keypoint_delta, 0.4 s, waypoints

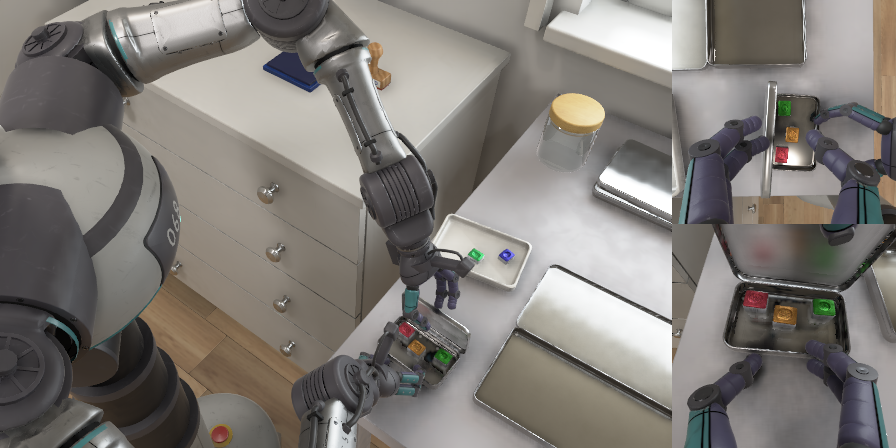R 76 698 361, 47 71 53, 83 -14 -54, 30, tips 0 -21 96, 8 20 97, -8 21 97. L 116 627 397, 32 91 -28, -66 0 -75, 28, tips 0 21 96, 8 -21 97, -8 -15 96. Camera 713, 0 76 65, 100 0 0

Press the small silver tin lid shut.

R500500500504499497496501502t500500500i500500500m500500500 L498499498497500496503500503t500499500i500500500m500495501
